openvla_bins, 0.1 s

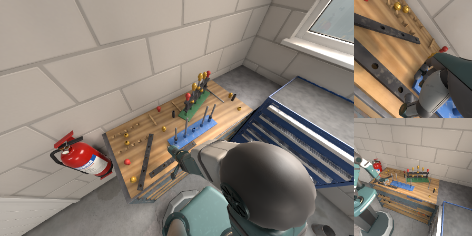R -14 230 716, 8 53 84, -59 -65 47, 23, tips 16 21 107, 17 73 107, 6 44 74. Base. Head 53 54. Camera 763, 0 -58 -81

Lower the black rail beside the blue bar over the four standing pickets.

128 133 134 128 128 128 61 128 128 128 128 128 128 128 128 128 128 128 128 128 128
